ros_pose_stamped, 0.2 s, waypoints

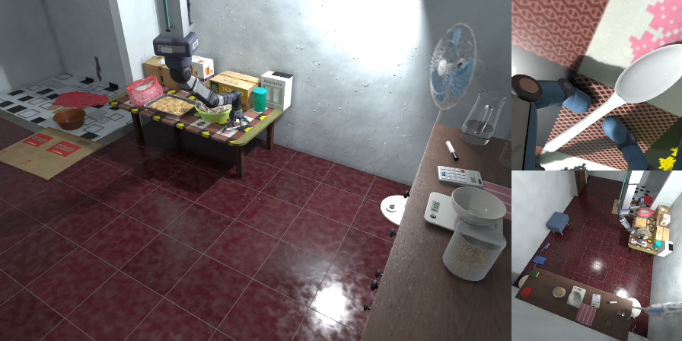R 453 -213 -2, 0 0 -100, 69 72 0, 22, tips 0 -19 131, 115 0 129, 1 19 131, -111 0 132. Base. Camera -1651 -541 1172, 81 7 -59, 10 -99 2
pose: {position: {x: 0.4535, y: -0.2126, z: -0.0020}, orientation: {x: 0.374, y: 0.928, z: 0.001, w: 0.001}}
gripper: {position: 0.0219}
thumb: {thumb_x: 0.0000, thumb_y: -0.0191, thumb_z: 0.1313}
index: {index_x: 0.1147, index_y: 0.0000, index_z: 0.1290}
middle: {middle_x: 0.0008, middle_y: 0.0188, middle_z: 0.1314}
ring: {ring_x: -0.1110, ring_y: -0.0002, ring_z: 0.1323}
base: {forward: 0.0000, left: 0.0000, turn_left: 0.000}

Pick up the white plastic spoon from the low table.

pose: {position: {x: 0.4521, y: -0.2124, z: -0.0057}, orientation: {x: 0.373, y: 0.928, z: 0.001, w: 0.000}}
gripper: {position: 0.0234}
thumb: {thumb_x: 0.0000, thumb_y: -0.0195, thumb_z: 0.1332}
index: {index_x: 0.1150, index_y: 0.0000, index_z: 0.1287}
middle: {middle_x: 0.0000, middle_y: 0.0200, middle_z: 0.1325}
ring: {ring_x: -0.1155, ring_y: -0.0002, ring_z: 0.1281}
base: {forward: 0.0001, left: 0.0001, turn_left: 0.000}
